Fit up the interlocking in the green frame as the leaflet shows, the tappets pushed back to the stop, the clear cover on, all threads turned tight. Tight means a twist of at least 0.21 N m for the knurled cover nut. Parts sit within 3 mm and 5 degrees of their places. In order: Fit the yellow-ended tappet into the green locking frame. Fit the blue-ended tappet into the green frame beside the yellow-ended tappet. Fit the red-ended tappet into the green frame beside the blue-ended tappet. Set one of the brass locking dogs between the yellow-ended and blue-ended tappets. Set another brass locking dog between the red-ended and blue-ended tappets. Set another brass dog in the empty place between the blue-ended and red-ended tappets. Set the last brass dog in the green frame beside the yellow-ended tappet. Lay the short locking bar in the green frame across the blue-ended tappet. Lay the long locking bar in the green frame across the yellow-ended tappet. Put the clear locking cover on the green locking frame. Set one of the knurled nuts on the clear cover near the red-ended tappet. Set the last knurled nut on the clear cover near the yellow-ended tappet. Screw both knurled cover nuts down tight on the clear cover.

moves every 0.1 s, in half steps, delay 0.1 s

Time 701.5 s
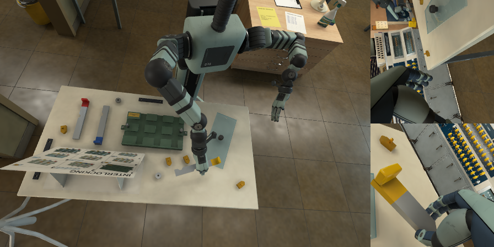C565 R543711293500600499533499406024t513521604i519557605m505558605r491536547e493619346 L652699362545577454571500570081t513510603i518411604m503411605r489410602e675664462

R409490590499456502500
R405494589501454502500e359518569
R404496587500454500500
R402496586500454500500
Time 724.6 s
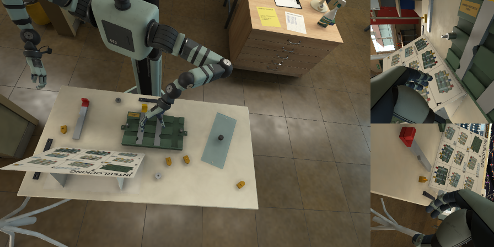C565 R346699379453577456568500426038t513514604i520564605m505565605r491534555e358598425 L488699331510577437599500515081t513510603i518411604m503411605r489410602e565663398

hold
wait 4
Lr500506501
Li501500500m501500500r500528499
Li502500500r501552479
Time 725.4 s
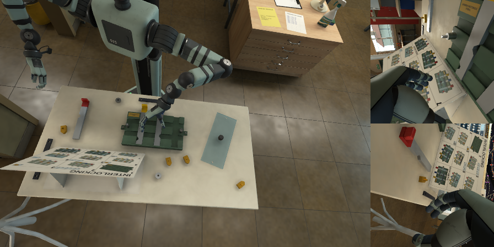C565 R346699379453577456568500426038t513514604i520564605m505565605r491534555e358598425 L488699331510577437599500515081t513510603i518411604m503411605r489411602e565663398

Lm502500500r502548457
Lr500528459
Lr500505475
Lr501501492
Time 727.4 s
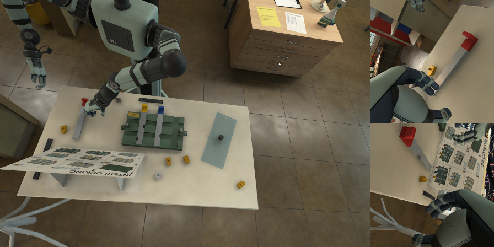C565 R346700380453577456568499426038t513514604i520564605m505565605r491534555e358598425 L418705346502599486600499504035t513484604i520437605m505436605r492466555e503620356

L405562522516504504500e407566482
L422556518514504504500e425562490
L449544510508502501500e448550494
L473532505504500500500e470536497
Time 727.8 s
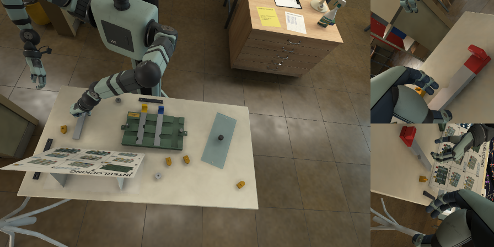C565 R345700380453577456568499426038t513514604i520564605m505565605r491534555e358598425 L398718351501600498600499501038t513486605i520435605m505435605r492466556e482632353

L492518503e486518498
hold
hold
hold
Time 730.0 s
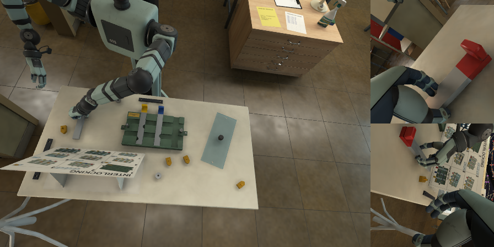C565 R346700380453577456568499426038t513514604i520564605m505565605r491534555e358598425 L393728353500600500600500500030t513481605i520438605m505439605r492466556e476640352

Lt500495500i500504500m500505500
Lt500500499i500504500m500500499
Li500504500m500499499
Lt500493499i500501500m500504499r500500499
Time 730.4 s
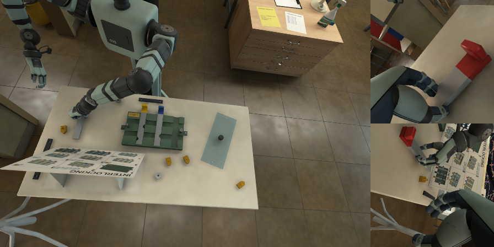C565 R346700380453577456568499426038t513514604i520564605m505565605r491534555e358598425 L393728353500600500600500500024t513479605i520442605m505442606r492466556e476640352

Lt501483496i500505499m499509498r500500498
L504498500t502478494i499507498m499511497r500500497
Li499508498
Lm500511496r500500498
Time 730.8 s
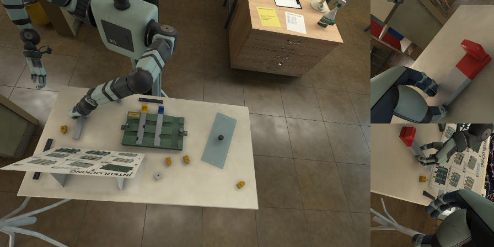C565 R346700380453577456568499426038t513514604i520564605m505565605r491534555e358598425 L393728353500600500600500500021t512476604i519443605m505442605r492466554e476640352

Lt502479492i499510497m499512495r500500498
Lt503476491i499511497m499513495r500500498
L502494500t502481494i500507498m499511497r500500498
L506472501t502480493i500508498m499511496r500500498
L516448502t502478492i499509497m499513495r500500498
L552432502498502502500t503475490i499511496m499514494r500500498
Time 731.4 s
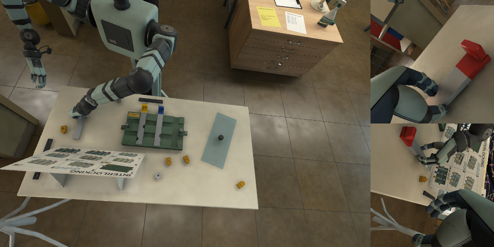C565 R345700379453577456568499426038t513514604i520564605m505565605r491534555e358598425 L394725353500600500600500500020t513476605i519444605m506443606r492466550e479636352

L595432500t503474489r500499498e595450498
L621440497i500512496
L627450498t502475490m499515494
L629466498
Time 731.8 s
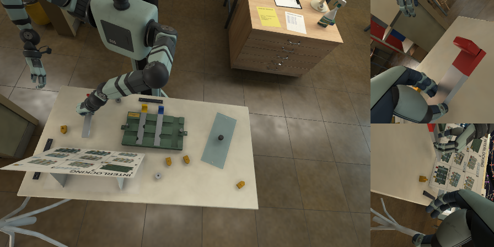C565 R346699380453577456568499426038t513514604i520564605m505565605r491534555e358598425 L413713352500600499600500499019t513475604i519443605m506443606r492465548e502626353

L629478498498502500500r500499499
L633488499e631508539
L635494499
L637496499498500500500
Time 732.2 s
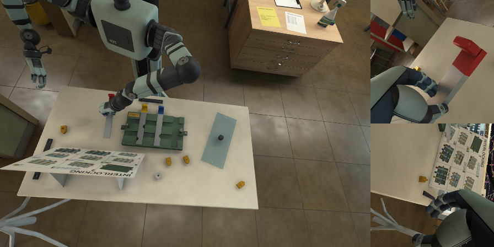C565 R346700379453577456568499426038t513514604i520564605m505565605r491534555e358598425 L440710351499600498600501498019t513475604i520444605m506443606r492464547e529627361

L637496499
L635496499498502498500
L635498499
L635496499498502500500
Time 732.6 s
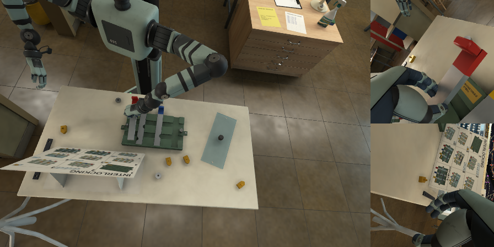C565 R346699379453577456568499426038t513514604i520564605m505565605r491534555e358598425 L469710350500600497600500498019t513475604i520444605m507443606r492464547e554636379

L633498499
L629504498e544624575
L629512500500502498500e523592563
L623520501e512554552
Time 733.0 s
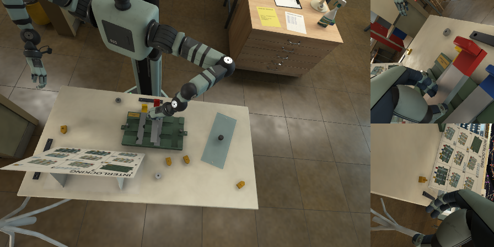C565 R346699379453577456568500426038t513514604i520564605m505565605r491534555e358598425 L497711348498600496600502497019t513475604i520444605m507443606r492464547e565661397

L608524502e510520541
L574526500e508496521
L542526503e505488509
L516512500498500498500
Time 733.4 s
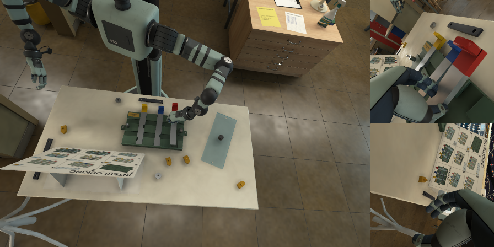C565 R346699379453577456568500426038t513514604i520564605m505565605r491534555e358598425 L515716348499600496600501497019t513475604i520444605m507443606r492464547e567664402

hold
hold
L500494504
hold
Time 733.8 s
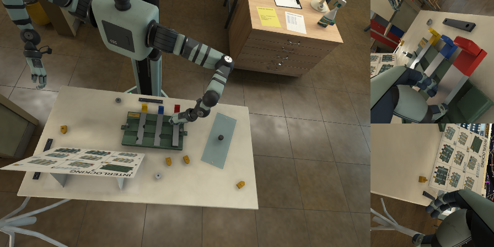C565 R346699379453577456568500426038t513514604i520564605m505565605r491534555e358598425 L517719348499600495600501497019t513475604i520444605m507443606r492464547e567663403

L500492502496502500500
L498492502492502501500
L498498500489504505500e503500510
L498504500487506505500m498515492
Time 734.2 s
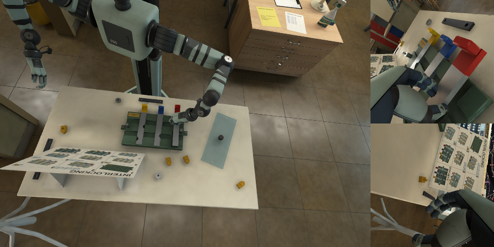C565 R346699379453577456568500426038t513514604i520564605m505565605r491534555e358598425 L517718347499600493600500496019t513475604i520444605m507443606r492464547e567664404

L500502502492504503500
L498498502496500502500
hold
L498494504
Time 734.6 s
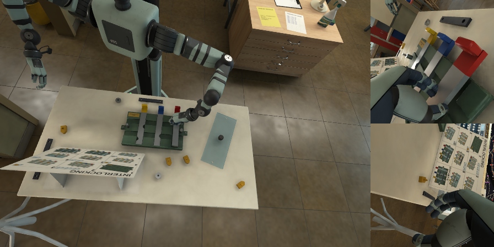C565 R346699379453577456568500426038t513514604i520564605m505565605r491534555e358598425 L517720347496599487600503493019t513475604i520444605m506443605r492464547e568664406

hold
L500494504502502500500
L498496504504502500500
L498500504504502500500
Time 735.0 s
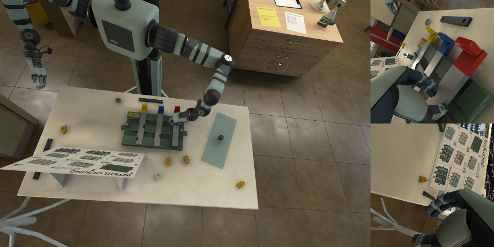C565 R346699379453577456568500426038t513514604i520564605m505565605r491534555e358598425 L517720347496599488600503493019t513475604i520444605m506443605r492464547e568664406

L498500502504500500500
L498502502
L498502502
L500504502
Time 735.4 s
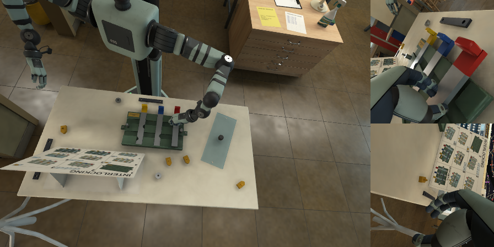C565 R346699379453577456568500426038t513514604i520564605m505565605r491534555e358598425 L517721347496599491600503493019t513475604i520444605m506443605r492464547e567663404

L500504500
L498504502
L498504502
L498504504
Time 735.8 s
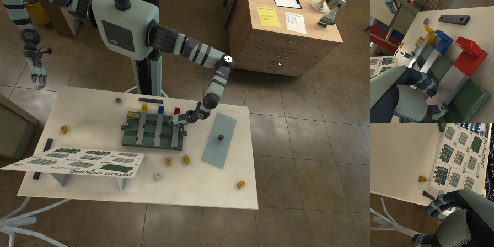C565 R346699379453577456568500426038t513514604i520564605m505565605r491534555e358598425 L517723346496599491600504493019t513475604i520444605m506443605r492464547e567663404

L500504504
L500500502
L500498500
L498498498
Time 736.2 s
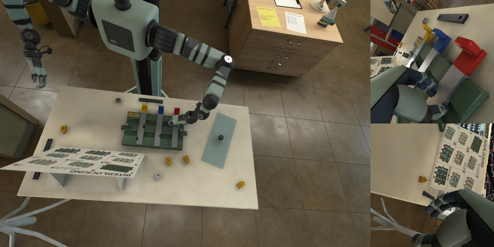C565 R346699379453577456568500426038t513514604i520564605m505565605r491534555e358598425 L517725347496599491600504493019t513475604i520444605m506443605r492464547e567663404

hold
hold
L500500498t500487496i500506498m499508497
Lt499500500i500501500m500501500
L498498498t500501500i500499500m500499500
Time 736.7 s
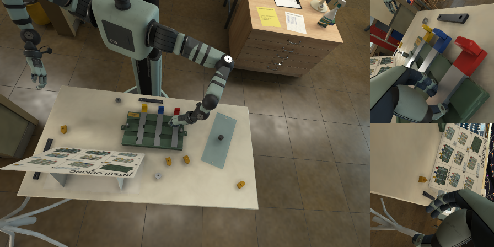C565 R346699380453577456568499426038t513514604i520564605m505565605r491534555e358598425 L517725346496599491600504493020t513475604i520444605m506443605r492464547e567662403

L500494500
L500478500t499500500i500499500m500499500
L500460500t499500500i500499500
L500442502t500505499i500495500m499496499
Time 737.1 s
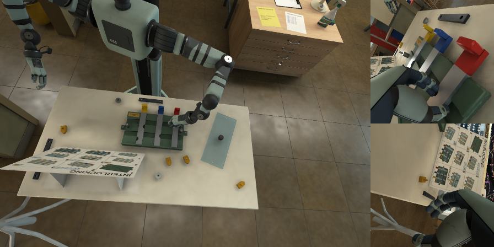C565 R346700379453577456568500426038t513514604i520564605m505565605r491534555e358598425 L517722346496599490600504493024t513477605i520442605m507441606r492464547e567662403

L500434504t500507500i500494500m499496500r500501504
L500442504i500496500m499497500r500502505e500484498
L500458504i500499500r500502506e500482498
L498478504r500501505e500488496
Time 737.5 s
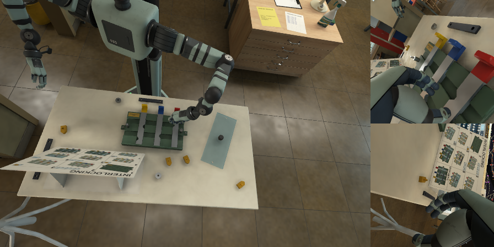C565 R346699379453577456568500426038t513514604i520564605m505565605r491534555e358598425 L517711346496599490600504493033t513483604i520437605m506437605r492465550e567661403

L498492502
hold
hold
hold
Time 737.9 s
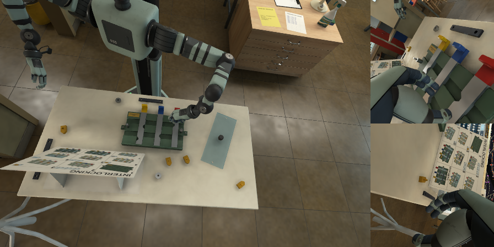C565 R346699379453577456568500426038t513514604i520564605m505565605r491534555e358598425 L517708346496599491600504493035t513484605i520437605m506437605r492466555e567660403

hold
L498498504
L496498504
hold
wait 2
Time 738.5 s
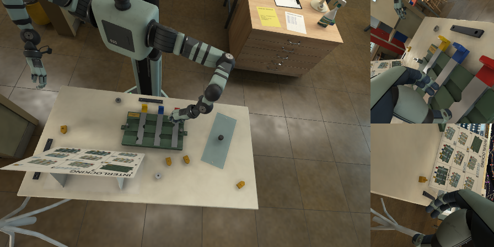C565 R346699379453577456568500426038t513514604i520564605m505565605r491534555e358598425 L516708346496599491600504493035t513484605i520437605m506437605r492466555e567660403

B500503500
B498510500
B496521499
B495532499
B493541499
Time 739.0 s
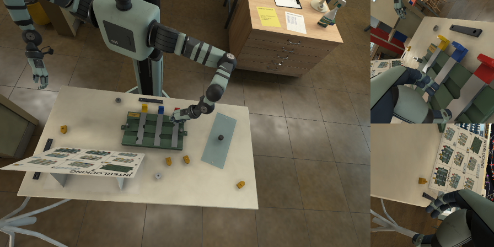C565 R350700379453577456567499426038t513514604i520564605m505565605r491534555e366598424 L521708345496599490600503493035t513484605i520437605m506437605r492466555e575660401

B492549499
B491556498
B490560498
B489562499
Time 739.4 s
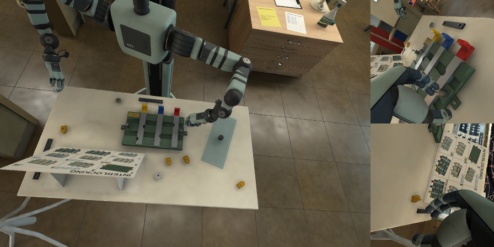C565 R369699376453577456567499426038t513514604i520564605m505565605r491534555e382598421 L540708342496599491600503492035t513484605i520437605m506437605r492466555e591660398

B490561499
B491559498
B491555498
B492549499
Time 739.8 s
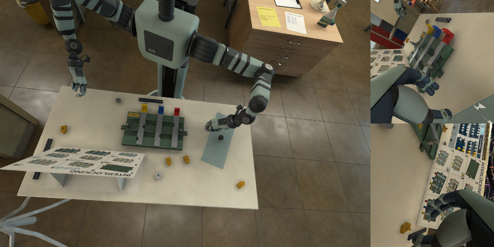C565 R395699372452576457567500426038t513514604i520564605m505565605r491534555e407598417 L565708337495599491600504492035t513484605i520437605m506437605r492466555e616660393

B493540499
B495530499
B496520499
hold
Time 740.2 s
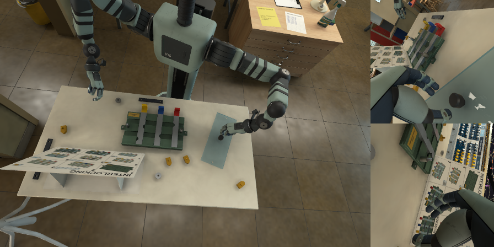C565 R414699368452576457567500425038t513514604i520564605m505565605r491534555e426598414 L584708333495599491600504492035t513484605i520437605m506437605r492466555e636660389

hold
hold
hold
hold
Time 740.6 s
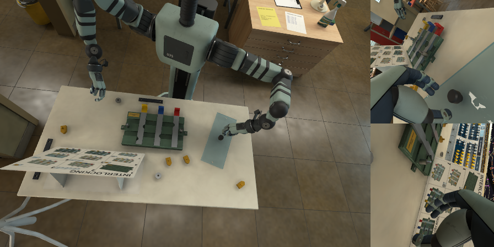C565 R414700369452577457566499425038t513514604i520564605m505565605r491534555e427598414 L583708333496599491600503491035t513484605i520437605m506437605r492466555e636660389

hold
hold
hold
hold
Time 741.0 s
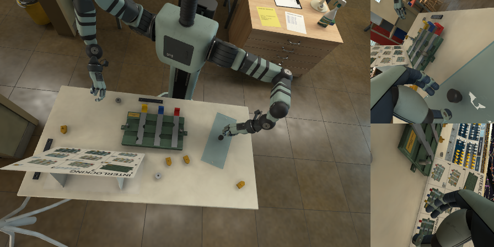C565 R415699368452576457567500425038t513514604i520564605m505565605r491534555e427598414 L584708333496599491600504492035t513484605i520437605m506437605r492466555e636660389

Li500499501
Lt499505501i499493502m499506497
Lt500514501i497484501m498521483
Lt500522500i496478499m499524469
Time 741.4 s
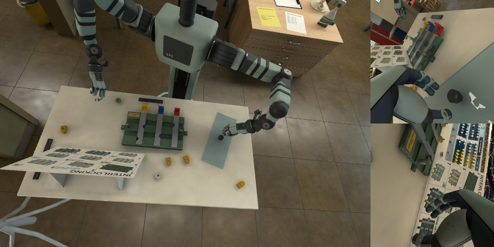C565 R414699369452577457567500425038t513514604i520564605m505565605r491534555e427598414 L584708333496599491600504491036t513485605i520435606m506438605r492466555e636660389

Lt500521498i495481497m501518465
Li496489497m501507477
Lm501502487
Lm500500494
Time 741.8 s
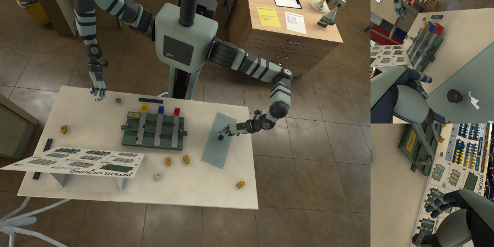C565 R414699369452577457567500425038t513514604i520564605m505565605r491534555e427598414 L584708333496599491600504491058t513508604i514413605m505463569r492466555e636660389

hold
Li499497499
hold
hold
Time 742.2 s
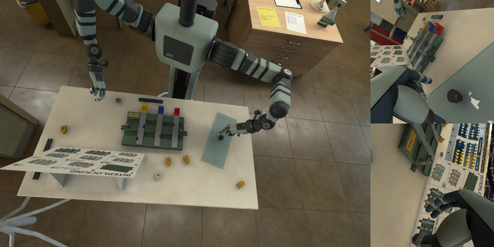C565 R414699369452577457567500425038t513514604i520564605m505565605r491534555e427598414 L584708333496599491600504491059t512510603i513414605m505463563r492466555e636660389

L484498494496496500500t500493501i500504501
L467498485490492501500t500490501i500508501
L444498475484486500500t500488501i500510501
L429498465480480498500t500489500i500510500
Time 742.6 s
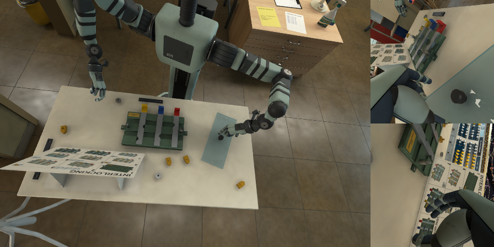C565 R414699369452577457567500425038t513514604i520564605m505565605r491534555e427598414 L581708331496599487600503494053t513505604i513416605m505463563r492466555e636660389

L417500460474476498500t500489500i500510500
L412500457470474497500t500488500i500511500
L410498457468472497500t500494500i500511500
L410500455466470495500t500496500i500505500
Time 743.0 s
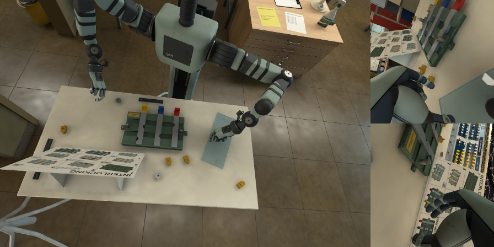C565 R414699369452577457567500425038t513514604i520564605m505565605r491534555e427598414 L563708321502595468599502512030t513489605i513431605m505463563r492466555e634656382

L412506457469470493500t500498500i500504500
L414514458471472493500t500498500
L417526460473478493500t500501500i500501500
L423536462476482494500t501494499i501508499m500500499
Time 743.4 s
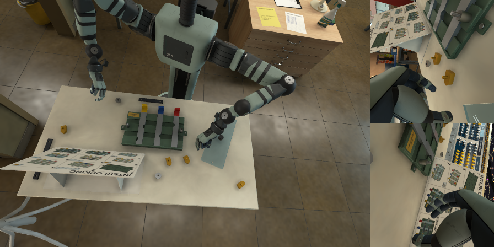C565 R414699369452577457566500425038t513514604i520564605m505565605r491534555e427598414 L547710312513587452595502530025t512487605i513436605m505463563r492466555e626647367

L435538468482484494500t500499500i500501500m501500500e410490415
L448536475486488495500t500495500i500504500e422508434
L467530485490492497500t499500500i499497500e448512461
L484524494
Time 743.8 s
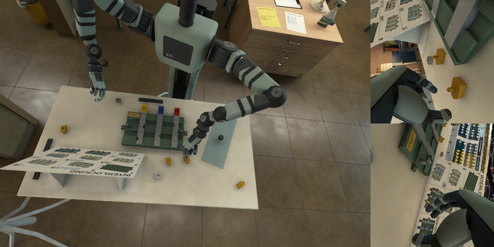C565 R414700368452577457567500425038t513514604i520564605m505565605r491534555e427598414 L533717304523579443591502540021t513484604i513439605m506463562r492466555e608644350

L496514500t500501500m499500500
hold
hold
hold
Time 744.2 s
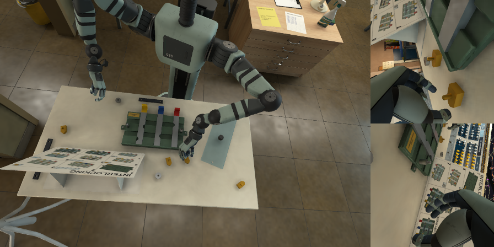C565 R414699369452577457567499425038t513514604i520564605m505565605r491534555e427598414 L531721303524578442591503542022t512484604i512437605m505463562r492466555e605646347

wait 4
L502498500
hold
hold
hold
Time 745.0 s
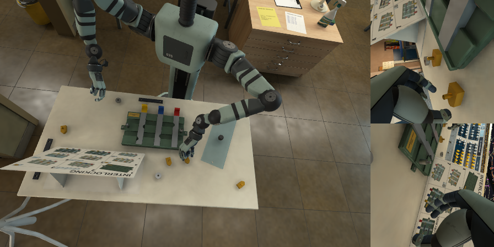C565 R414699369452577457567499425038t513514604i520564605m505565605r491534555e427598414 L531721303524578442591503542022t512484604i512437605m505463562r492466555e605646347

L498512504
L496524504498502500500
L498530500
L500526496
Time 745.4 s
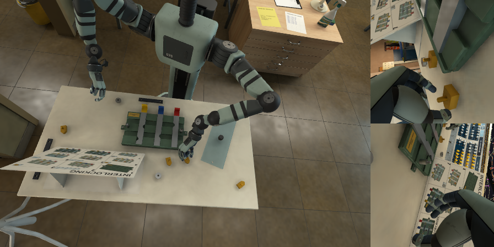C565 R414700369452577457567499425038t513514604i520564605m505565605r491534555e427598414 L531725303524577441591503541022t512484604i512437605m505463562r492466555e604648346

L502514496
hold
hold
Lt500498500i500501500
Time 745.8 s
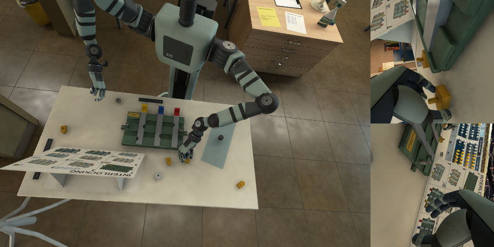C565 R414699369452577457567500425038t513514604i520564605m505565605r491534555e427598414 L531727302524577441591503541022t512484604i512437605m505463562r492466555e603649346

Lt500495500i500504500
hold
Lt500495500i500504500
Lt500496500i500504500
Lt500496500i500504500
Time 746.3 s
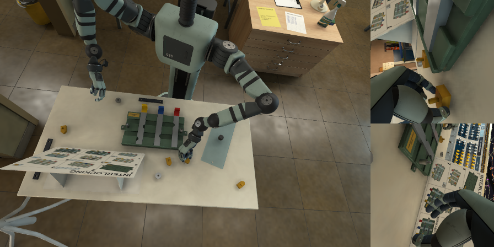C565 R414699369452577457567499425038t513514604i520564605m505565605r491534555e427598414 L531727302523577441591503541015t513479604i513440605m505463562r492466555e604649346

Lt500501500i500504500
L500500502i500504500
Lt500498500i500501500
Lt501492498i501506498m500500499r500500499
Lt501487497i501510497m500500497r500500497
Lt501487497i502511497
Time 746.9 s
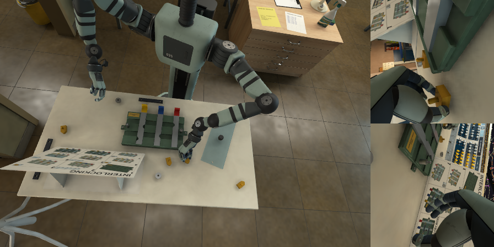C565 R414699369452577457567499425038t513514604i520564605m505565605r491534555e427598414 L531727302523577441591503541012t513478605i513444605m505463562r492466555e603649346

L500498502t501488497i502511497m500500497
Lm500500497r500500498
Lr500500498
Lm500500497r500500498
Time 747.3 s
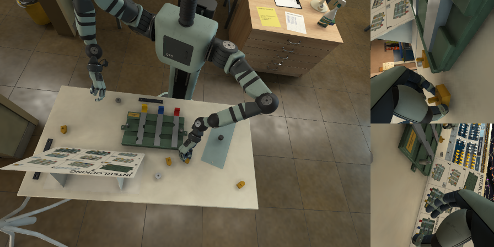C565 R414699369452577457567499425038t513514604i520564605m505565605r491534555e427598414 L531727302523577441591503541010t513476604i514444605m505463558r492466552e603649346

hold
L500496502m500500498r500500498
L497476506500504498500m500500498
L489456513500512498500
L467446535500536500500m500499498r500499499e519478514
